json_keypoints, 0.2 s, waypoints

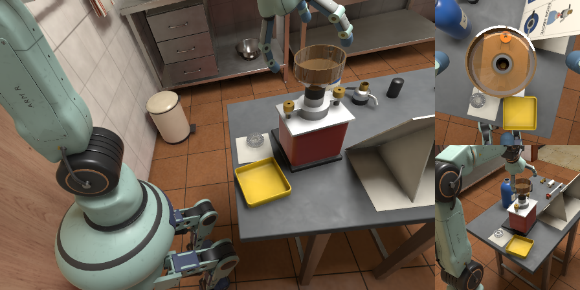R 447 -96 357, 42 -7 -90, -58 -79 -21, 127, tips 0 -71 147, 62 35 147, -62 35 147. Base. Camera 150 -438 583, 15 66 -73, 89 -41 -20
{"arm": {"points": [396.4, -86.9, 465.2, 489.6, -38.2, 371.9, 404.4, -153.5, 341.6], "thumb": [0.0, -71.3, 146.5], "index": [61.8, 35.4, 146.5], "middle": [-61.9, 35.3, 146.5]}, "base": [0.0, 0.0, 0.000]}

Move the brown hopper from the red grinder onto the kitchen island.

{"arm": {"points": [396.0, -79.4, 463.6, 493.2, -32.3, 373.5, 406.9, -146.6, 340.5], "index": [62.2, 35.5, 146.5], "middle": [-62.2, 35.4, 146.5]}}
